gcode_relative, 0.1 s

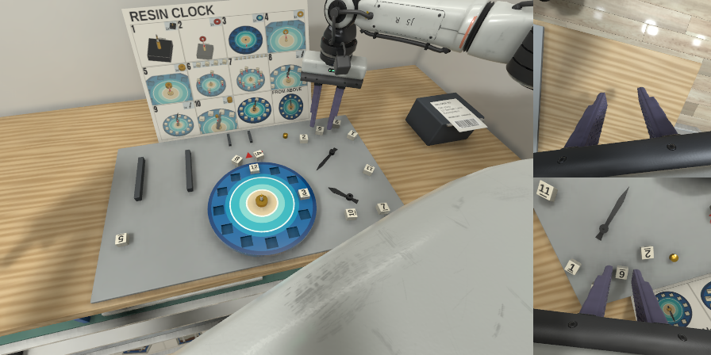R 496 -431 49, -1 1 -100, 72 70 0, 32. L 505 316 127, 1 0 -100, -5 100 0, 50. Base. Head -32 52. Camera 134 -40 477, 52 -32 -79, -53 -85 0

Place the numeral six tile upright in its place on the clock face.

T1 G91 G1 X-0.3 Y-0.5 Z-0.2
